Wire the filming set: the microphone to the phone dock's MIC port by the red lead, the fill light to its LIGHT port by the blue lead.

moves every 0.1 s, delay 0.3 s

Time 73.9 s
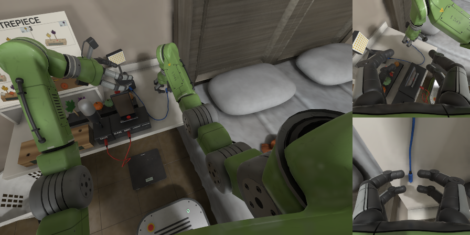C556 R488659405494599515402497482023t518480630i518519630m482519630r482481630e520606324 L450597362551567554573500432072t519544647i518456646m482456646r482544646e439599267

R501508498
hold
hold
hold
Rt500502500i500498500m500498500r500502500 Lt500498500i500503500m500503500r500497500
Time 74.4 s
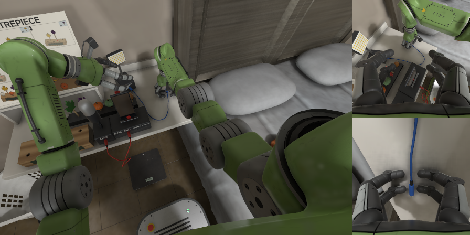C556 R488668404500600499402500483023t518480630i518519630m482519630r482481630e516597333 L451597362551567554573500432072t519544647i518456646m482456646r482544646e439599267

Rt500504500i500495500m500496500r500504500 Lt500495500i500505500m500505500r500495500
Li500505500m500505500r500495500
Rt500504501i500496501m500496501r500504501 Lt500495500i500505500m500505500r500495500
Ri500496501m500496501r500504501 Lt500495500i500505500m500505500r500495500
Rt500503500i500495500m500496500r500504500 Lt500495500i500505500m500505500r500495500
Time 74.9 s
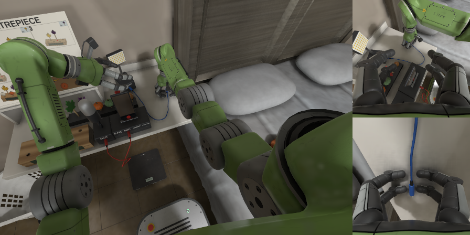C556 R488668405500600500401500483017t518483630i518516630m482517630r482483630e516597333 L450597362551567554573500432066t519541647i518459646m482459646r482541646e439599267

Rt500503500i500495500m500495500r500505500 Lt500495500i500505500m500505500r500495500
Rt500504500i500495500m500499500r500501500 Lt500495500i500505500m500505500r500495500
Rt500504500i500495500 Lt500495500i500505500m500505500r500495500
Rt500504500i500495500 Lt500495500i500505500m500505500r500495500
Rt500504500i500495500 Lt500494500i500505500m500505500r500495500
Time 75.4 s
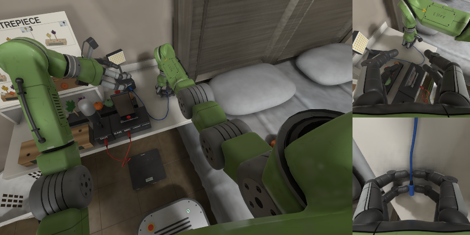C556 R488668405500600500402500483007t518487630i518511630m482513631r482488631e516597333 L450597362551567554573500432053t519534647i518465646m482465646r482535647e439599267

Rt500504500i500495500 Lt500494500i500505500m500505500r500495500
Rt500505500i500494500 Lt500494500i500505500m500505500r500495500
Rt500502498i500495497m500495498r500504498 Lt500494500i500504500m500505500r500495500
Rt500506495i500489493m500489495r500511495 Lt500494500i500504500m500505500r500495500
Rt500510492i500483488m500484491r500516491 Lt500494500i500504500m500504500r500495500
